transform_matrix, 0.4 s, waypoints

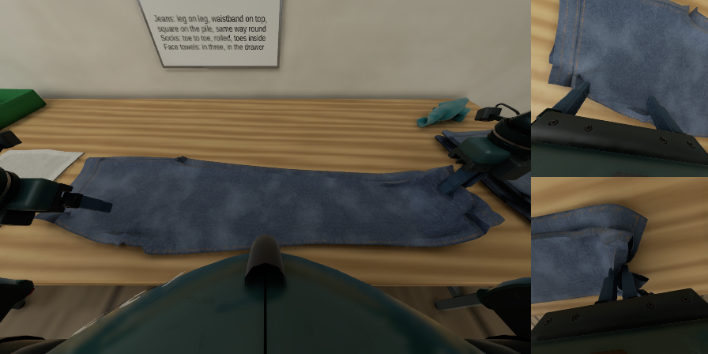R 353 -413 904, 0 4 -100, 0 -100 -4, 9. L 312 395 891, 37 -1 -93, -1 -100 0, 100. Base. Head 0 48. Camera 108 0 1212, 67 0 -74, 0 -100 0
right matrix: 1.000 -0.004 0.005 0.353 -0.004 -0.999 0.044 -0.413 0.005 -0.044 -0.999 0.904; gripper: 0.009
left matrix: 0.927 -0.006 0.374 0.312 -0.005 -1.000 -0.006 0.395 0.374 0.004 -0.927 0.891; gripper: 0.100
base: 0.000 0.000 0.000
head: -0.001 0.837

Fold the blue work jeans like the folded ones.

right matrix: 1.000 -0.003 0.003 0.352 -0.003 -0.999 0.043 -0.413 0.003 -0.043 -0.999 0.904; gripper: 0.005
left matrix: 0.928 -0.007 0.374 0.312 -0.005 -1.000 -0.006 0.395 0.374 0.004 -0.928 0.891
head: -0.002 0.837
